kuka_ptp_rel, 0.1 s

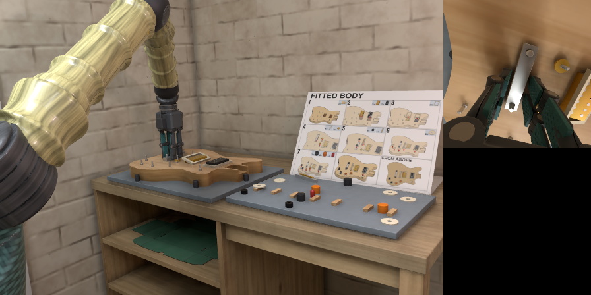R joints 126 -5 31 70 -25 -61 45, 874 81 960, 0 0 -100, -17 -98 0, 30. Torso joints 571. Camera -277 -815 1257, 84 51 -20, 50 -86 -6

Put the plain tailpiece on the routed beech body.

PTP_REL {A1 0.82, A2 0.14, A3 0.15, A4 -0.27, A5 0.40, A6 -1.03, A7 -0.31}
